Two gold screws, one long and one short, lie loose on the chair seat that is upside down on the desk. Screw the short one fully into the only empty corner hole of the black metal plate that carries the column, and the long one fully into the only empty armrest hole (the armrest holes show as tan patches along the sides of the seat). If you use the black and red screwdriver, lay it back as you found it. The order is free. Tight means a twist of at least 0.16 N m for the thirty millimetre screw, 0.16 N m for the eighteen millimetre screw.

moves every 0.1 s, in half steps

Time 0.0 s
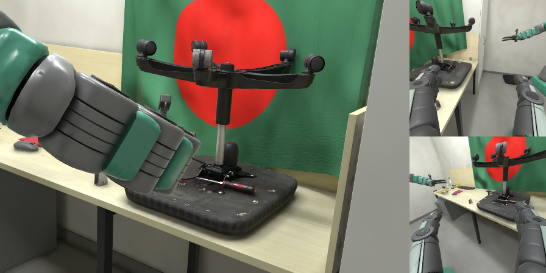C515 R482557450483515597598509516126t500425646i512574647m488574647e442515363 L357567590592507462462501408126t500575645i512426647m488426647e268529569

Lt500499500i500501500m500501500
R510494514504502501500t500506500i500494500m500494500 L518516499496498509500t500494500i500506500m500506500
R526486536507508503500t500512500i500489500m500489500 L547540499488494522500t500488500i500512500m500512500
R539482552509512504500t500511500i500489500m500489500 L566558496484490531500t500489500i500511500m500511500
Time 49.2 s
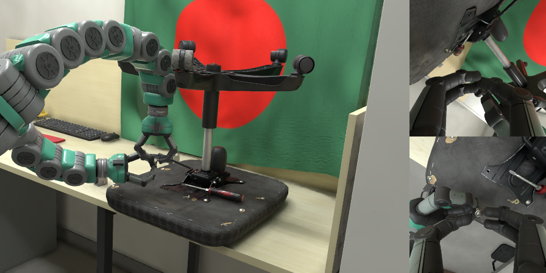C515 R472608569500600500600500501017t500482629i512517630m488517630e441517519 L473613572598499522484430570000t500507630i512497629m488494631e375566528

R500504500
hold
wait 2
R502500500t500501500i500499500m500499500
R506500501
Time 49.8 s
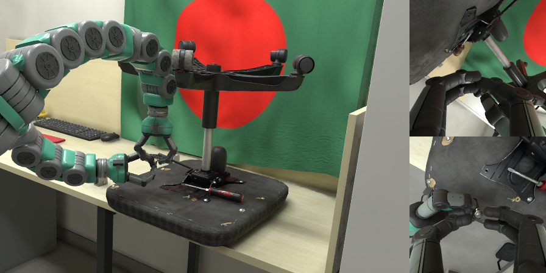C515 R472609569500600500600500499017t500483629i512517630m488517630e441518519 L473613572598499522484430570000t500507629i512497629m488494631e375566528

hold
R502502500
hold
hold
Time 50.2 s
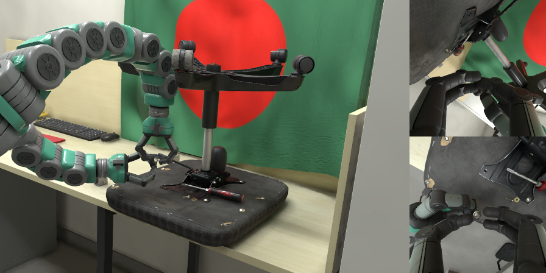C515 R473609569500600500600500499016t500483629i512516630m488516630e442518519 L473613572598499522484430570000t500507629i512497629m488494631e375566528

hold
Rt500504500i500495500m500495500
hold
Rt500504500
Rt500503500i500495500m500495500
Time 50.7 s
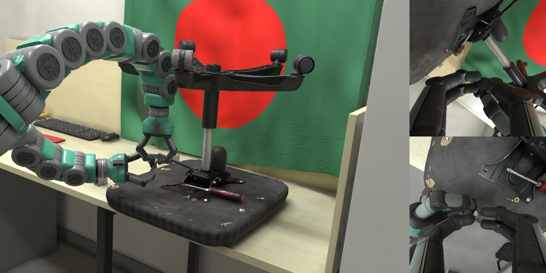C515 R473609569500600500600500499008t500487629i512512631m488511630e442518519 L473613572598499522484430570000t500507629i512497629m488494631e375566528

Rt500498500i500501500m500495500
Ri500501500
Rm500495500
R500500500t500503499i500497499m500500499
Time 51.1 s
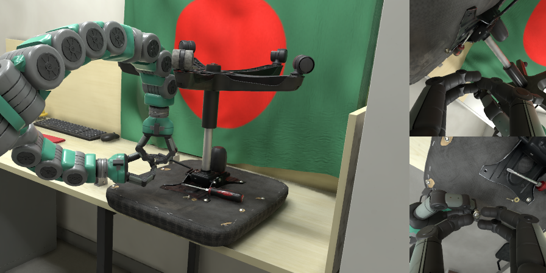C515 R473609569500600500600500499007t500485629i512513631m488506630e442518519 L473613572598499522484430570000t500507629i512497629m488494631e375566528

hold
hold
hold
hold
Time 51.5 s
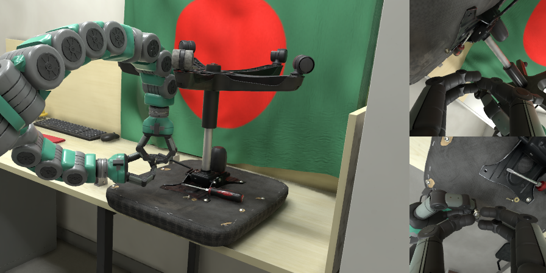C515 R473609569500600500600500499005t500487629i512511630m488507629e442518519 L473613572598499522484430570000t500507629i512497629m488494631e375566528

L502500500
hold
R500498500 L502500500
hold
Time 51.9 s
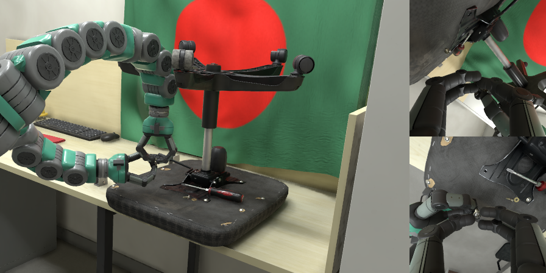C515 R473609569500600500600500499005t500487629i512511631m488507629e442518519 L473613572598499522484430570000t500507629i512497629m488494631e375566528

L502500500
hold
hold
hold
Li500501500m500502499
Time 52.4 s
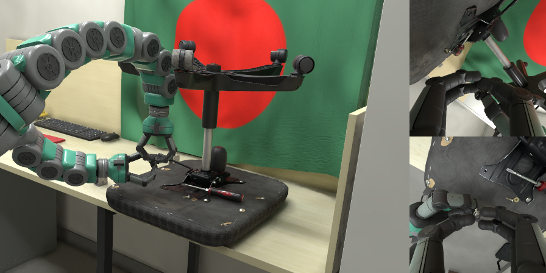C515 R473609569500600500600500499005t500487629i512511631m488507629e442518519 L473613572598499522484430570000t500507629i512497629m488494631e375566528

Lt500499500i500501500m500501500
Lt500501500i500499500m500499500
Lt500502500i500498500m500498500
Lt500503500i500497500m500497500
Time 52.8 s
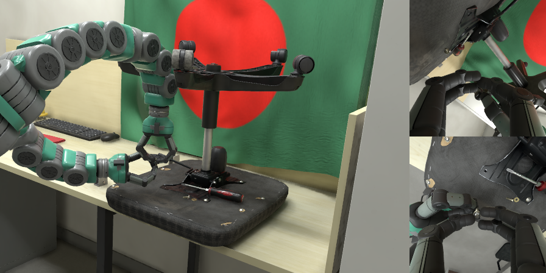C515 R473609569500600500600500499005t500488629i512511630m488507629e442518519 L473613572598499522484430570000t500508630i512496630m488493631e375566528

Lt500504500i500496500m500497500
Lt500506500i500492500m500494500
R500498500t500501500i500499500m500499501
Li500494501
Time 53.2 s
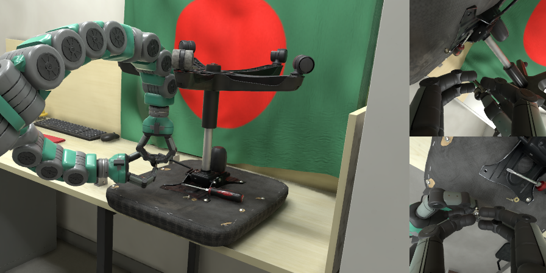C515 R473609569500600500600500499003t500488629i512510630m488507630e442518519 L474613572598499522484430570008t500514630i512490630m488488631e375566528

Rm500499500
Ri500498500
Rt500501499
Ri500498499m500499500
